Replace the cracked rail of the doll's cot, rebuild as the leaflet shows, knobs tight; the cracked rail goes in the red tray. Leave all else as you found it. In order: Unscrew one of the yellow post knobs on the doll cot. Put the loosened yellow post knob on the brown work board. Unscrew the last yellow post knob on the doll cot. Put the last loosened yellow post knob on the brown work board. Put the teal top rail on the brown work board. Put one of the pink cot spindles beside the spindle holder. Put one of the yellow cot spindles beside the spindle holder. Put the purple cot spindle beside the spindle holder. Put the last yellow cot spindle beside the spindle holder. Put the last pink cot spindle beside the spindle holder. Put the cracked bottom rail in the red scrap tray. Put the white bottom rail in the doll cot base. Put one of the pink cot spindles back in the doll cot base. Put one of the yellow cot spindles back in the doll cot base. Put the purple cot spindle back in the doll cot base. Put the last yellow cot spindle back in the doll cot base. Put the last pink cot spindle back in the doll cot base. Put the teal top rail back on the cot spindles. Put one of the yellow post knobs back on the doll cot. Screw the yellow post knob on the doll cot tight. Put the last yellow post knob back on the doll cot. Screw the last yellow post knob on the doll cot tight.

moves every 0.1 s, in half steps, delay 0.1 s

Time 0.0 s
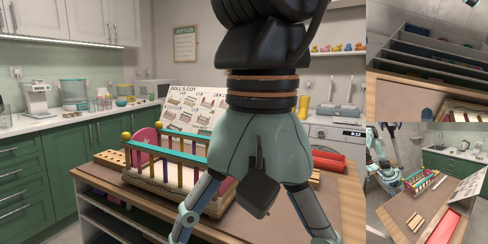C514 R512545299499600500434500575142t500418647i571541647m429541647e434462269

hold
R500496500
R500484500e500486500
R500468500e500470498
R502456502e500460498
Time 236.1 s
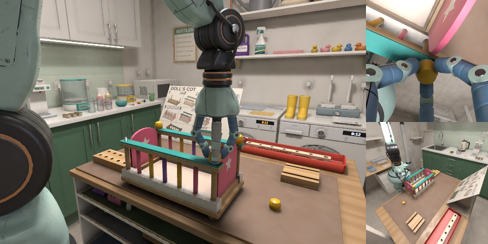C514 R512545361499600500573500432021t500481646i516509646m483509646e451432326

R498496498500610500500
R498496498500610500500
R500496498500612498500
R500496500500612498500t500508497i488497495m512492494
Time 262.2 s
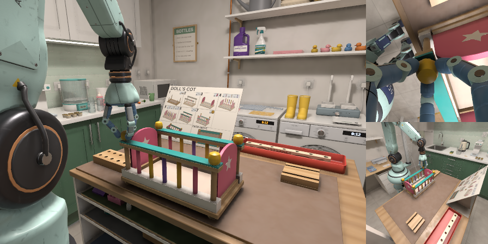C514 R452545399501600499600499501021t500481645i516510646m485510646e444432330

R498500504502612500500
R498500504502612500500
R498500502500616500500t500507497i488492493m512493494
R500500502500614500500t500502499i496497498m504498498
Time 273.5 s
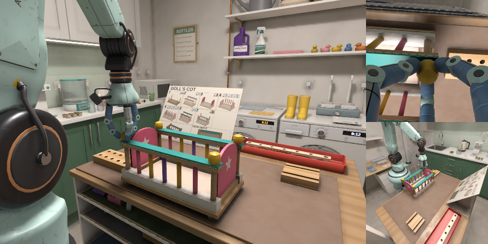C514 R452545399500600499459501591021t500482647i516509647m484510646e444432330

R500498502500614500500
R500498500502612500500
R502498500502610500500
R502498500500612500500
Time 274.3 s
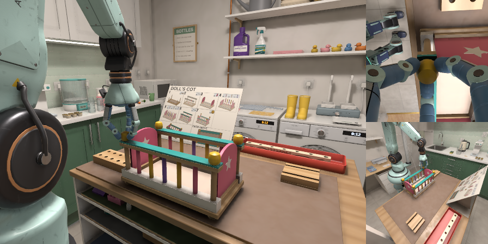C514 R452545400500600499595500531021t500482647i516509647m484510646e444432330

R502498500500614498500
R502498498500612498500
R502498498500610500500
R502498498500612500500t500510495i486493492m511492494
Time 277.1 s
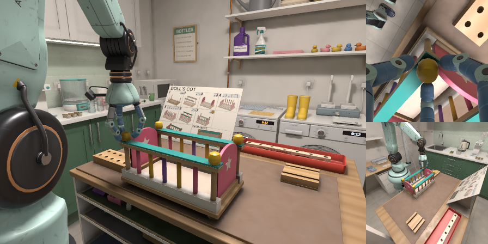C514 R452545400500600499537501593036t500474647i523513647m478513646e444432330

R500500500500388500500
R500500500500388500500
R500500500500388500500
R500500500500388500500
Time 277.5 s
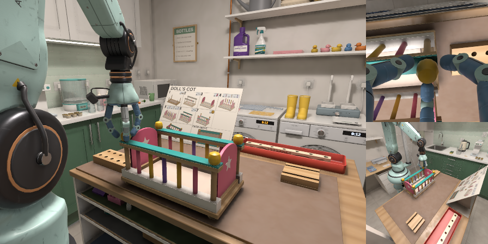C514 R452545400500600499456501590036t500474647i523513647m478513646e444432330

R500500500500390500500
R500500500500390500500
R500500500500388500500
R500500500500390500500
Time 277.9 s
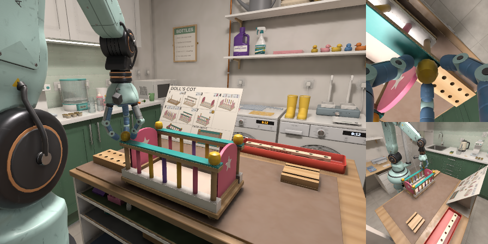C514 R452545400500600499404500527036t500474647i523513647m478513646e444432330

R500500500500388500500t500505500i496497500m503498500
R500500500500390500500
R500500500500388500500t500505500i495497500m504498500
R500500500500388500500t500505500i495497500m504498500
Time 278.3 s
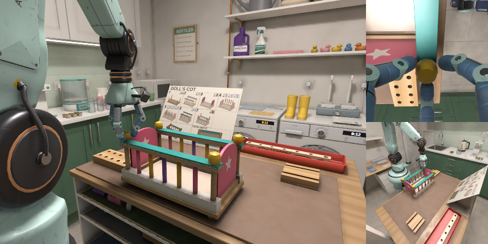C514 R452545400500600499415499447030t500478647i520512647m480512646e444432331

R500500500500402500500t500503500i495497500m504498500
R500500500500480500500t500500499i495497500m499500500
R500500500500564500500t500505498i494496497m505497498
R500500500500604500500t500511495i489494493m511493494
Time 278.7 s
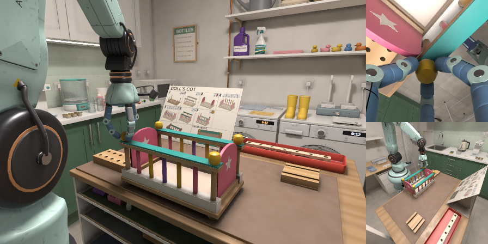C514 R452545400500600499456499410025t500479647i517510648m482511647e444432331

R500500500500612500500t500514494i484492490m516490491
R500498500500612500500t500514494i483493490
R498498500500612500500t500513494
R498498500500612500500m514489492
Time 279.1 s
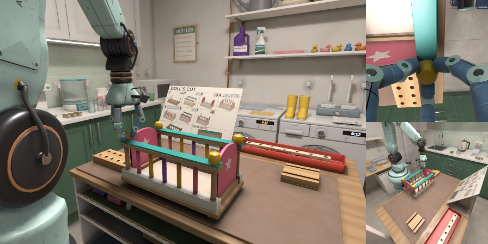C514 R452545400500600499405499470021t500482646i516508646m484511646e444432331

R500496500500612500500
R500496502498614500500
R500498502498614500500
R500498500500612500500
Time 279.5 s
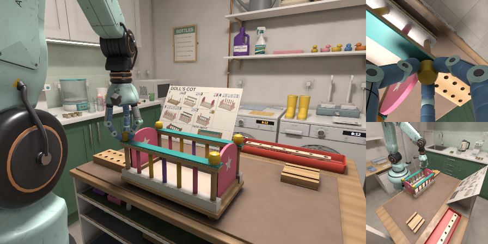C514 R452545400500600499414500551021t500482646i516508646m484511646e444432331

R500496500500612500500
R500496500500610500500
R502496500500612500500t500512495i482494491m513488492
R502496500500612500500
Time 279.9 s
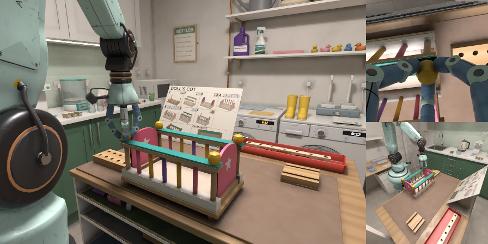C514 R452545400500600498480501598021t500482646i516508646m484511646e444432331

R502496500500614500500
R502498498500614498500
R502498498500610498500
R502496498500610500500
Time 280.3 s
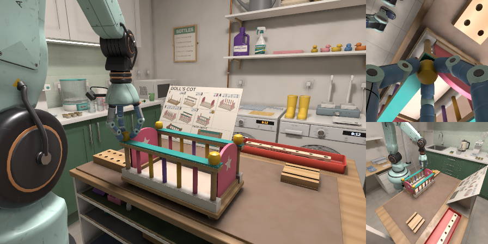C514 R452545400500600499560501580021t500482646i516509647m483510646e444432331

R502496498500612500500
R502496498500614498500
R502496498500612498500
R502496498502610500500
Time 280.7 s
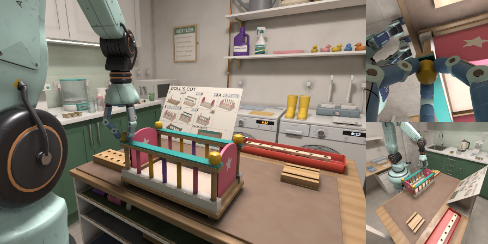C514 R452545400500600499600500509021t500481646i515508646m483510646e444432331

R502496498502614500500
R500496498500612498500
R500496500498610498500t500509496i487496494m511492494
R500496500500612500500t500503499i495498498m504497498
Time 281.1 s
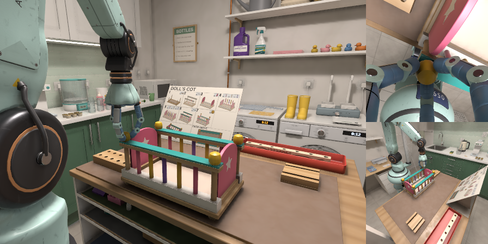C514 R452545400500600499574500432021t500481646i515509646m483510646e444432330

R500496500500606500500t500499500i501500500m499500500
R500496500500566500500t500496500i503501500m497501500
Rt500495500i504502500m496502500
R500500500500504500500t500494500i506504499m495502500
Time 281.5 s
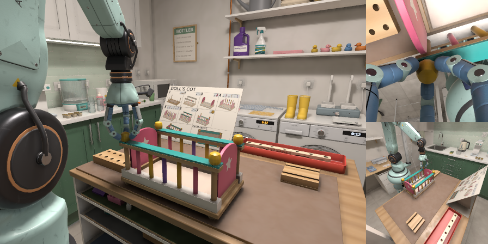C514 R452545400500600499513499401026t500480647i518509647m481512647e444432330

Ri504503499m497501500
Rt500498500m499500500
hold
R498502498
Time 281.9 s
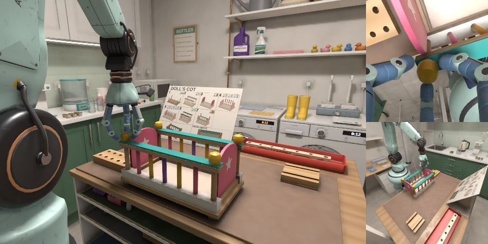C514 R452545400500600499511499401036t500474647i522513646m477513646e444432330

R498504496500492500500
R498504496500454500500
R500500498500412500500
R500500500500392500500
